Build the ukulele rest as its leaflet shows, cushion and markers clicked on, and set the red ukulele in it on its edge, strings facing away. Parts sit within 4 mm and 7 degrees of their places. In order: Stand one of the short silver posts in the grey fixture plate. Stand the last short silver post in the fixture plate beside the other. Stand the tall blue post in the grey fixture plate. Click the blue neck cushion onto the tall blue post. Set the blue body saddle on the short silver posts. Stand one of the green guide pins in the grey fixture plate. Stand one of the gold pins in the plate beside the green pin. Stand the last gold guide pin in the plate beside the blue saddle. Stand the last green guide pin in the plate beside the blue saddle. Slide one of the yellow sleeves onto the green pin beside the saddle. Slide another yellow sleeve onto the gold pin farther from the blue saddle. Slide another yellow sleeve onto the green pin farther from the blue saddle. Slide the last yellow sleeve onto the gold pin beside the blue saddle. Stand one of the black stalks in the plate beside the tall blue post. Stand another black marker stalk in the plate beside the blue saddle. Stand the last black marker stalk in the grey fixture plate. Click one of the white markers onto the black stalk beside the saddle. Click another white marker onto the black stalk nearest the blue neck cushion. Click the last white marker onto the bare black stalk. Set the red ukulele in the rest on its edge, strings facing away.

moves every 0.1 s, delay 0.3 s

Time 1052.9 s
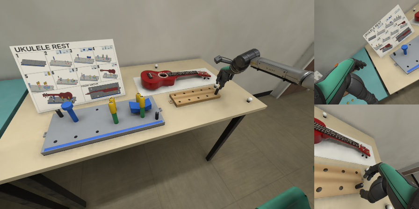C543 R595597401500600500519500598031t515524624i523570625m506570625r490540566l478540559e609539294 L369538288500600500533500406096t515512623i521394624m504394625r487393622l472396602e379531191 E480536

R500518500t500504500i500495500m500495500
R500510500i500495500m500495500
Rt500504500i500495500m500495500
Rt500504500i500495500m500495500
Ri500495500m500495500
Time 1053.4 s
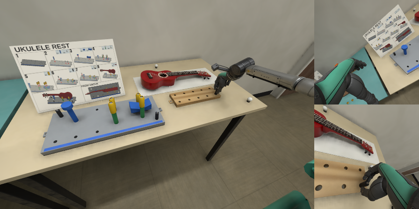C543 R595606401500600500519500598017t515530624i523562625m506562625r490540566l478540559e608541295 L369538288500600500533500406096t515512623i521394624m504394625r487393622l472396602e379531191 E480536

Rt500504500i500495500m500495500
Rt500499500i500495500m500499500
Rt500502499i500499499m500499499
Rt500507498i499498499m500497498r500500499l501500499
Rt501512497i499497499m500495498r500500497l501500497
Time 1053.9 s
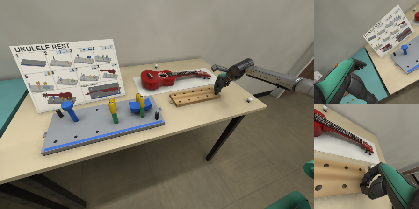C543 R595606401500600500519500598010t515532625i524557626m506558626r490540566l478540559e608541295 L369538288500600500533500406096t515512623i521394624m504394625r487393622l472396602e379531191 E480536

Rt501509498i499497499m500496499
Ri500496498m500496498r500500497
Rr500500497l500500498
Rt500508498m500495498l500500498
Ri499496499r500500497l500500498
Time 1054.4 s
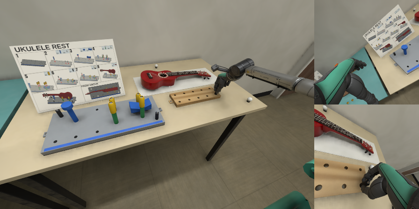C543 R595606401500600500519500598009t516534624i524557625m506558626r490540563l479540557e608541295 L369538288500600500533500406096t515512623i521394624m504394625r487393622l472396602e379531191 E480536

Rt500509497r500500497l500501498
Rl500501498
Rr500501498l500501498
Rr500501498l500501498
Rt501509497i499495498
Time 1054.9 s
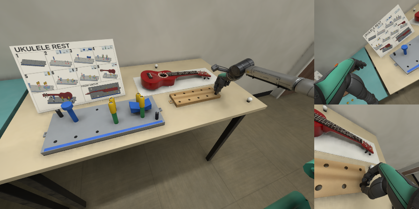C543 R595606401500600500519500598009t516534624i524556625m507558626r490540558l478541553e608541295 L369538288500600500533500406096t515512623i521394624m504394625r487393622l472396602e379531191 E480536

R500498500t501510497m499494497r499501499
R500489500
R500477499r499502499l500500499
R496466496500499500500t501511497
R490460492500497500500
R480462483500495500500
R469469474499494500500
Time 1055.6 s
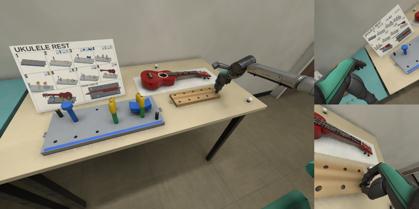C543 R595599401500600500519500598008t516534624i524556625m506557625r490542556l478542551e610539293 L369538288500600500533500406096t515512623i521394624m504394625r487393622l472396602e379531191 E480536

R462480468499493500500
R459489466499493500500
R458495464499493500500
R458497464499492500500
R457498464499491501500
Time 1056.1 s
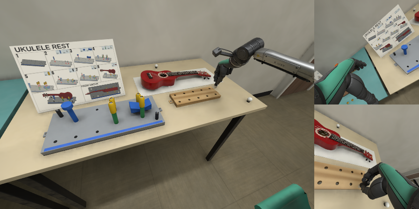C543 R580583389500600501509499600008t516534624i524556625m506557625r490543556l478542551e615536286 L369538288500600500533500406096t515512623i521394624m504394625r487393622l472396602e379531191 E480536

R457498464499491501500
R457497464499491500500
R456497465499491500500
R455497467499491501500
R454498468499490501500e493498512
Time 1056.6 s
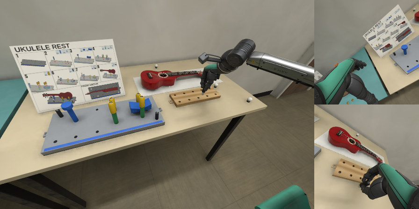C543 R557581369501600501494499600008t516534624i524556625m506557625r490543556l478542551e618536282 L369538288500600500533500406096t515512623i521394624m504394625r487393622l472396602e379531191 E480536

R453497470499490500500e490496516
R453496472499490500500
R452497473499490500500
R452497475500490500500
R451496477500490501500
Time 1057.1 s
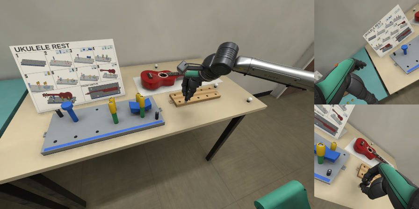C543 R529579351501600500474500597008t516534624i524556625m506557625r490543556l478542551e613535290 L369538288500600500533500406096t515512623i521394624m504394625r487393622l472396602e379531191 E480536

R449497479500490501500e469497529
R449497481500490500500e466494529
R449496482500490500500e460497528
R448496484499490500500e458499526
R447497486499491501500e455499523
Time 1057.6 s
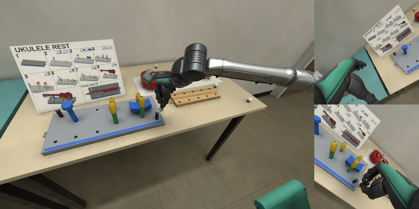C543 R505578340500600501458500591008t516534624i524556625m506557625r490543556l478542551e598534305 L369538288500600500533500406096t515512623i521394624m504394625r487393622l472396602e379531191 E480536

R447496488500491501500e454497519
R447496488501491501500
R447497489500491501500
R446497490500492501500
R446497491500492500500
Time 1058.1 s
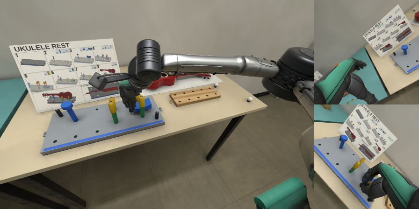C543 R476576332501600500443501582008t516534624i524556625m506557625r490543556l478542551e573532317 L370538288500600500533500406096t515512623i521394624m504394625r487393622l472396602e379531191 E480536

R446497491501492501500
R446499491501493501500t500510497i498494498m500496498
R448505492500493501500
R454518492500494501500
R463532494501495501500
